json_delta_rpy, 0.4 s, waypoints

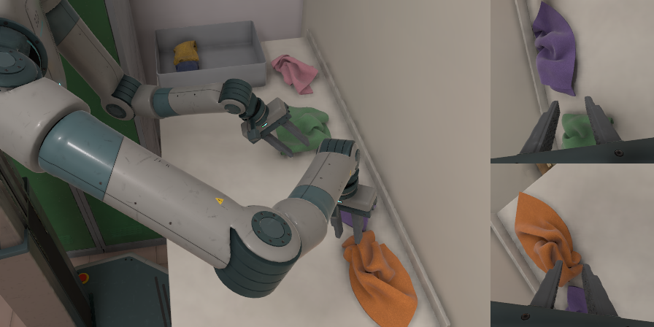R 662 -328 115, 20 -9 -98, -66 72 -20, 35. L 662 -11 100, 63 -11 -77, -76 13 -64, 46. Base. Camera 258 -855 1029, 20 65 -73, 95 -30 -1

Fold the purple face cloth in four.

{"right": {"position": {"x": 40.3, "y": 47.7, "z": -18.6}, "rotation": {"roll": -4.8, "pitch": 1.0, "yaw": 17.1}}, "left": {"position": {"x": 0.4, "y": 0.4, "z": -0.2}, "rotation": {"roll": 0.1, "pitch": 0.1, "yaw": 0.0}, "grip": 0.32}, "base": {"forward": 0.0, "left": -0.1, "turn_left": 0.0}}
